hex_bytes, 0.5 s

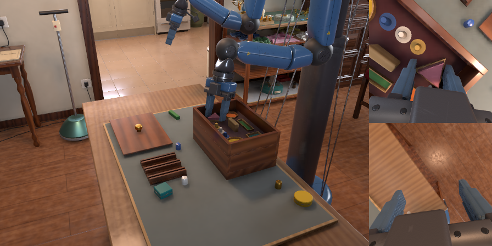R -76 414 1538, -33 94 3, 9 0 100, 94. L 96 531 981, -16 96 -21, -79 0 62, 47. Base. Camera 1436, -1 50 87, 100 2 0

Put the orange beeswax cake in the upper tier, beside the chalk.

8008008008008008000008658445D37E07F588B7F2800800800
